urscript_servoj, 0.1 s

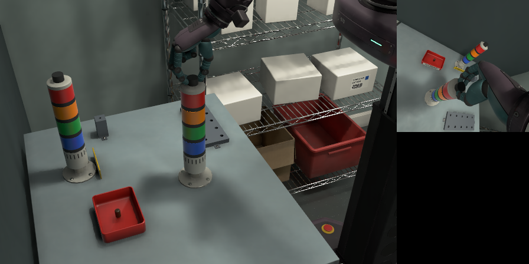R joints -29 47 -48 123 -52 -30 74, 497 -81 300, 0 0 -100, 97 -24 0, 18, tips 14 29 124, 23 63 125, 6 62 124, -10 42 56, -22 41 51. Torso joints 946. Base. Camera 803 772 833, -28 -75 -60, -93 36 -2
servoj([-0.5099, 0.8172, -0.8439, 2.1539, -0.9104, -0.5149, 1.2858])
rq_move(207)
set_thumb([0.014, 0.029, 0.124])
set_index([0.023, 0.063, 0.125])
set_middle([0.006, 0.062, 0.124])
set_ring([-0.010, 0.042, 0.056])
set_little([-0.022, 0.041, 0.051])
set_torso([0.946])
set_base([0.000, 0.000, 0.0000])

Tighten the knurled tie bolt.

servoj([-0.6170, 0.7922, -0.7471, 2.0854, -0.6032, 0.0425, 1.6039])
rq_move(246)
set_thumb([0.020, 0.051, 0.116])
set_index([0.022, 0.054, 0.122])
set_middle([0.006, 0.054, 0.121])
set_ring([-0.011, 0.042, 0.056])
set_little([-0.021, 0.041, 0.051])
set_base([0.000, 0.000, -0.0001])
